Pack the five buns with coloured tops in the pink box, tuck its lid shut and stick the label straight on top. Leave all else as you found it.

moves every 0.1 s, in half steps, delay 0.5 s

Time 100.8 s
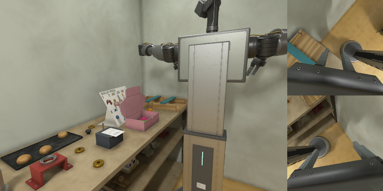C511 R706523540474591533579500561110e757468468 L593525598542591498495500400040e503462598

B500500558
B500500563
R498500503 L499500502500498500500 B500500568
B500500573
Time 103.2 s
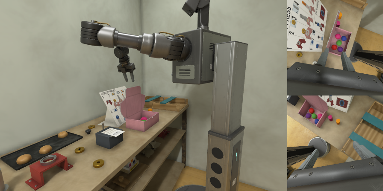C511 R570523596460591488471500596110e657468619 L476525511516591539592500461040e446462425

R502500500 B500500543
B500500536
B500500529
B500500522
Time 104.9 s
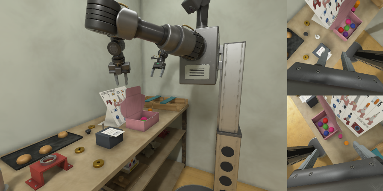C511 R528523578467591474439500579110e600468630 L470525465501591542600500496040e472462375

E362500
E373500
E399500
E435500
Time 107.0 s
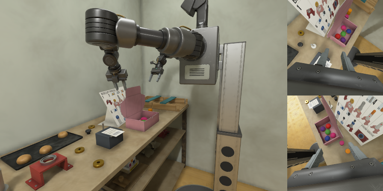C511 R521534578460581458430503572076e605479631 L467535475513582556598497482032e470472375

R468554501481486519500 L480558555531522490500
R463560502478482521500 L487542539522516493500
R461564501474482523500 L490526525515510498500
R469552500478486518500 L496510512
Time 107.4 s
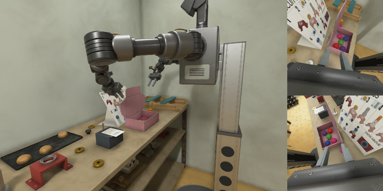C511 R516542578457572446424503565039e606487631 L462548487528567569594496465031e466486382

R481536500487492513500
R490514499494496506500 L502500499502500499500
hold
L502500499
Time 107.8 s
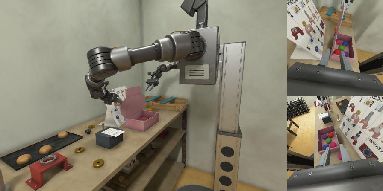C511 R509553578455559433418502557030e603496630 L458559497543550575587499451031e463497395

R500500500
hold
hold
R495504489500498500500 L504504507500502500500
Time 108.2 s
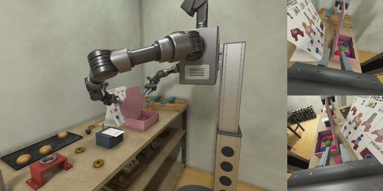C511 R505561578455547424414500551030e598504627 L458561499545547576586500449031e463499397

R489510479500496500500e481502496 L510510515500504500500
R478520462500496500500e469510491 L519520531500506500500
R471526454500496500497 L525528541500504500496
R472532447500498500500 L531532546
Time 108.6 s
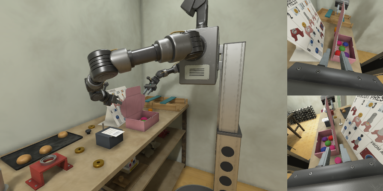C511 R505561578455547424414500551030e597504627 L458561499545547576586500449031e463499397

R475528452 L530528545498498501476
R485518469500506500480 L522518528500496500500
R496506486500512500473 L511506510500490500486
R504502495500520500500 L506502499500480500500
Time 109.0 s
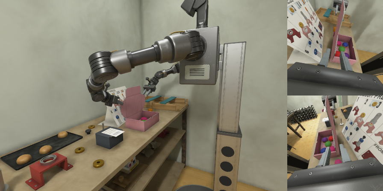C511 R502563573457547423413500549030e594504627 L460563503547547575585500447031e463500400

R506500494500528500500 L508502497500470500500
R507500493500540500500 L510502496500460500500
R506500491500550500500 L511502495500452500500e525524438
R506500491500554500500 L512502497499446498500
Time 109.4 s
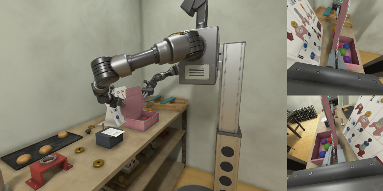C511 R498568565456547423413500550006e588509624 L465568510546547575585500448003e463505406

R505500490498556501500 L513502499499444498500
R504500491498556501500 L512502500499446498500
R504500488498556501500e519536486 L510502501500444500500
R502500487498554501500e506544480 L511502503500446500500
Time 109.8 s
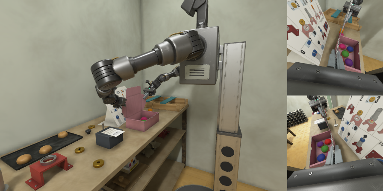C511 R499568565441548435426500567002e596512625 L466568510529547583594501467002e465508398

R500500488498554501500 L510502505500444500500
R497498488499554503500 L510502505502446499500
R497498488499552503500 L511500507502446499500e529574536
R496498486499548503500 L509500506502452499500
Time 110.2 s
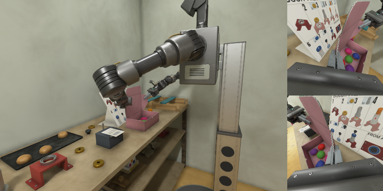C511 R500568563421547461455500589002e606518624 L468568509497547588600500503002e471514388

R496498486499542503500e494638381 L508500509500458500500
R494498487499538503500e496652338 L508500509501462502500e575614560
R497498488499536503500 L511498510503464501500e605634578
R499500487498536504500 L510500508503466501500e631636597
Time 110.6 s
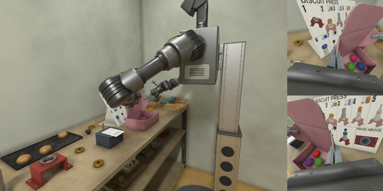C511 R500568562413547488486499599002e607528618 L469568510469547583594501535002e475524389

R502502485499536503500 L511502507503464501500e649622619
R499502484499538503500e469556295 L514502508504462502500e674604632
R500502486499536503500e481534314 L515502505504462502500e681580621
R503502489499528503500e490516363 L514502503503470501500e644548584
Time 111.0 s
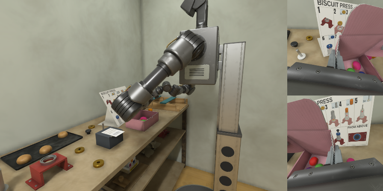C511 R500568560414547518520499598002e605554596 L471567511443547567576501565002e484541399

R502498492501516502500e496504425 L507500500503482501500e591522547
L503498501
R496500498
hold
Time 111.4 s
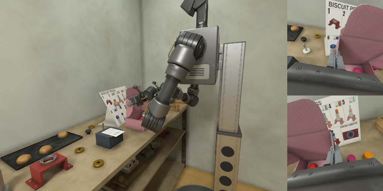C511 R500568558421546540545499589002e599572556 L472568511427546551558501582002e512565421

hold
hold
R506502494502502503504e513502490 L508502497502498503504
R514508489504504507500e531504481 L515508493503496508500e534508486
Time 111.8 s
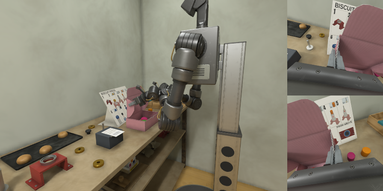C511 R501568557425546548554500584002e598574537 L474568511422546543548500588002e533572433

R526516481509506511500e560506475 L528516485506494513500e555514468
R536524475510504513500e577504473 L538526478507496515500e568514451
R540536473509502511500e582502473 L542536476506498513504e568512443
R538544474507500507504e575500484 L540544477505498511504e568508446
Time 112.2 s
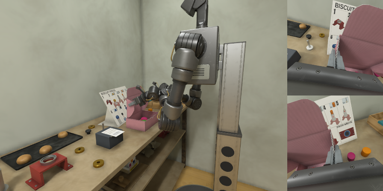C511 R501568557425546548554500584002e598574537 L474568511422546543548500588002e533572433

R535550476508500505504e561498500 L535550481502500511500e561504450
R530554479507500503500e548496505 L531554481500500507500e546500457
R524558482507500503504 L525558484499500506500
R520556487506500501500 L520558487499498506504
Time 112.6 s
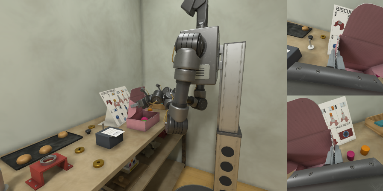C511 R506571554423536553557501582003e608575534 L479571508417536542545499589003e541574427

R514550492 L514552492
R507538496503502498504 L507540496496498500500
R501522497 L502524499
hold
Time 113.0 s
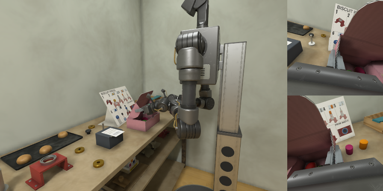C511 R513579550421528554557502582004e621574534 L486579504415528544546498589003e552575416

R497506499
hold
hold
R497504499501502494510
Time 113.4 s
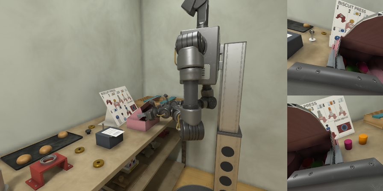C511 R516587548420525554556502583004e626574536 L489586503414525545546498589003e554574412

R501500497501500494519
R516492488501494494500
R532482480501484494512
R548478482500470493500 L497504499
R553474495499458494500 L497502499498498501500
R549476514497448492500e571452675
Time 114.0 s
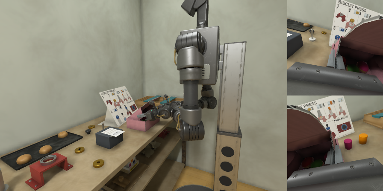C511 R516587548420525554556502583007e627574536 L489587503414525545546499589003e554574411

R542480530499444494503e554424716
R533482534502442496500e533402720
R526482526508444502500e517390694
R512480511517448513500
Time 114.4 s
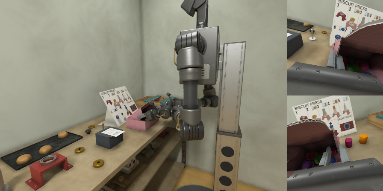C511 R521584545415528546548500588027e634572540 L489587503414526544546500589002e554574412

R503476501524450523500
R496476493527452528500
R496476493528452530500
R497476495526452531500
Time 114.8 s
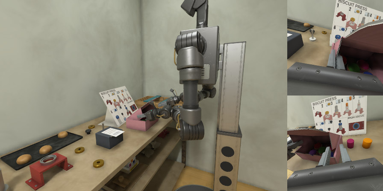C511 R530580550405531510510498599030e645560576 L489587503414526544545500589002e554574412

R499478494525452529500
R500478493525454529500
R502478492528454530500
R502478492528454530500
